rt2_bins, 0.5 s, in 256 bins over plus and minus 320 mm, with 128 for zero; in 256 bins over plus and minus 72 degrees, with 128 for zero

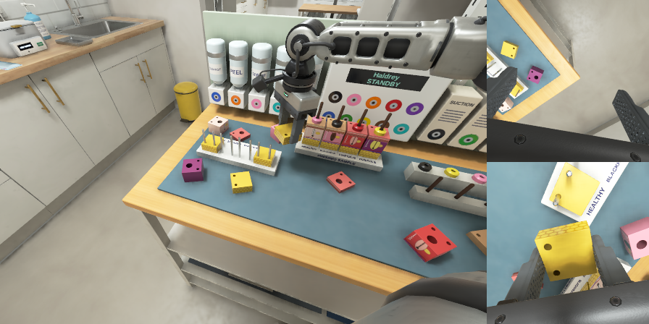R 476 -282 132, 0 0 -100, 100 0 0, 51. L 335 68 440, 0 0 -100, 0 100 0, 110. Base. Head -20 45. Camera 116 -28 445, 67 -24 -71, -34 -94 0

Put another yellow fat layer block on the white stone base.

0 147 159 131 128 128 68 160 128 128 128 128 128 128 0 128 128 128 128 128
